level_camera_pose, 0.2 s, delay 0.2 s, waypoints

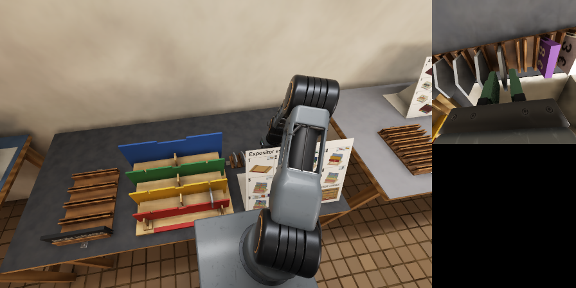R 251 776 507, 0 100 0, 99 0 16, 22. Base. Camera 848, 0 81 58, 100 0 0
R563694377500600500599500516022 B500500500

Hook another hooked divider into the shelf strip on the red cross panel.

R563697377500600499599500516022 B501500500
